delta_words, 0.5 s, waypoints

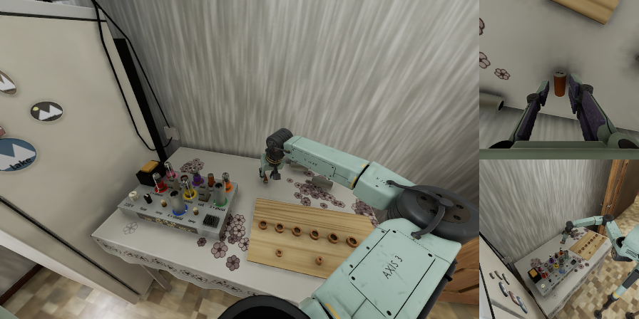R 126 515 536, -4 95 31, -99 0 -11, 35. Base. Head 20 38. Camera 566, 0 62 79, 100 0 0

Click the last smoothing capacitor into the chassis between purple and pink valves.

R left 1 down 25 tipaway 0 B500500500
